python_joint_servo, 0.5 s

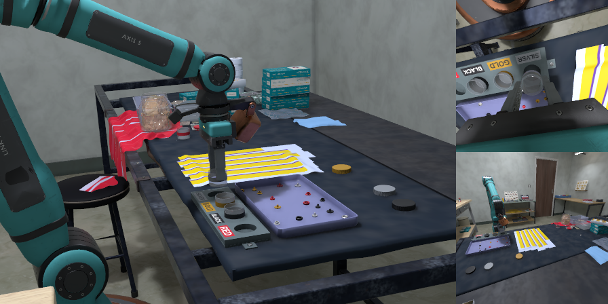R joints -3 -21 137 0 64 8, 404 15 69, 0 -1 -100, 8 100 -1, 41. Camera -7 -1170 464, 33 90 -27, 93 -36 -5
arm.servo_j([-0.049, -0.366, 2.388, -0.006, 1.117, 0.134])
arm.gripper.move(0.041)

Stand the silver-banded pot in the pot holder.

arm.servo_j([-0.051, -0.360, 2.418, -0.004, 1.083, 0.136])
arm.gripper.move(0.037)
